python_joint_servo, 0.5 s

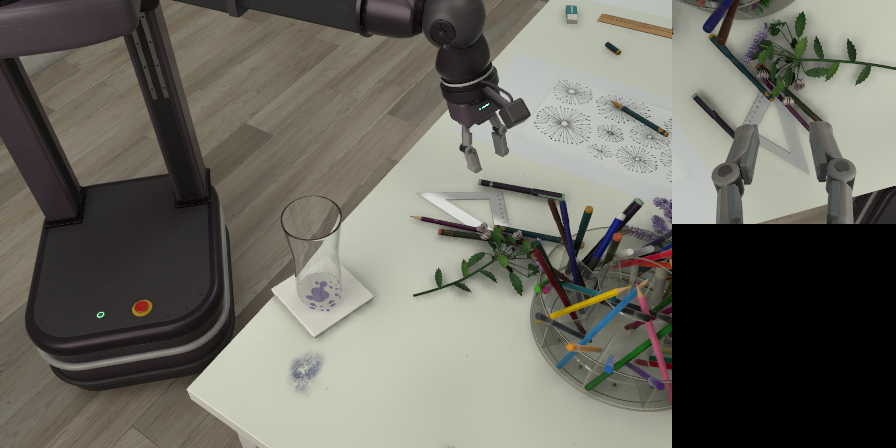R joints -53 170 156 0 -71 34, 571 697 197, 20 26 -95, 34 -92 -18, 32. Torso joints 622. Camera 1181 425 771, -68 7 -73, 16 99 -5
arm.servo_j([-0.930, 0.170, 0.156, -0.008, -1.240, 0.600])
arm.gripper.move(0.032)
torso.move(0.622)

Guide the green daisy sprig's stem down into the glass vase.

arm.servo_j([-0.938, 0.174, 0.160, -0.002, -1.244, 0.611])
